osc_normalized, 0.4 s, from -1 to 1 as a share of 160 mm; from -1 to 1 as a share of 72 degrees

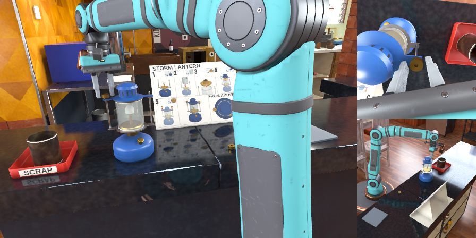R 679 102 1034, 0 0 -100, 4 100 0, 34. Camera -83 282 1224, 80 -48 -36, -53 -85 -3

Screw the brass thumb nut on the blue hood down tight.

[-0.001, 0.004, 0.003, 0.001, 0.000, 0.626, 0.39]
